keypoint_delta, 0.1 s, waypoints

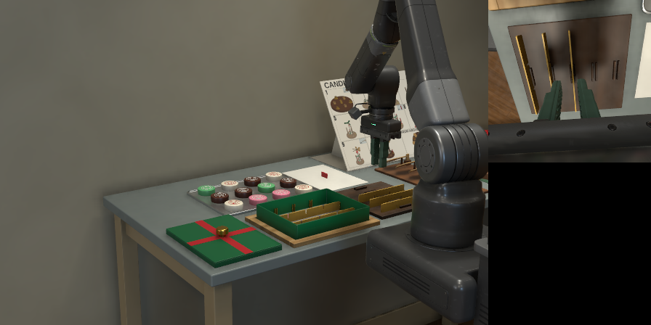R 361 566 1882, 0 100 -1, -54 1 84, 20. Base. Camera 685, 0 29 96, 100 1 0

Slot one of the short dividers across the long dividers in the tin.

R509501509502500502501500502 B499500500
